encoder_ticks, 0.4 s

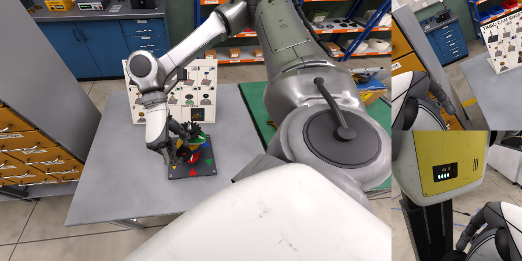R joints 92 62 -103 122 -38 69 120, 291 -141 243, -46 -32 -83, -57 82 0, 20, tips 15 24 123, 18 73 124, 7 48 68, -11 46 60. L joints 22 121 -9 133 127 -41 12, 460 335 368, -11 -20 -97, -89 46 0, 34, tips 14 -16 125, 16 -86 126, 7 -47 80, -11 -44 71. Torso joints 725. Base. Head -37 53. Camera 113 -44 616, 47 -37 -80, -61 -79 0
3093,2752,878,3437,1615,2828,3415,20,15,24,123,18,73,124,7,48,68,-11,46,60,2296,3423,1943,3560,3496,1577,2188,34,14,-16,125,16,-86,126,7,-47,80,-11,-44,71,725,0,0,2048,1622,2652

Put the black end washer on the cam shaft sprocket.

3094,2882,888,3372,1682,2862,3430,5,16,36,120,19,62,120,7,48,68,-11,46,60,2294,3422,1945,3560,3494,1576,2189,34,13,-17,125,16,-86,127,7,-47,80,-11,-44,71,725,0,0,2048,1622,2652
